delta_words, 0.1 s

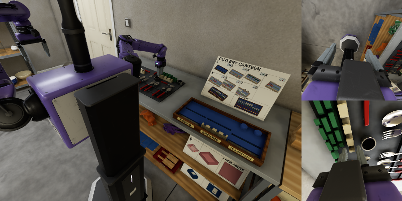R 96 579 1166, 0 100 0, -65 0 -76, 30. L -619 304 788, 0 100 0, 67 0 74, 94. Base. Camera 1486, 2 60 80, 100 -3 0

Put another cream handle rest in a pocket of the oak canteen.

R down 12 tipaway 0 B500500500
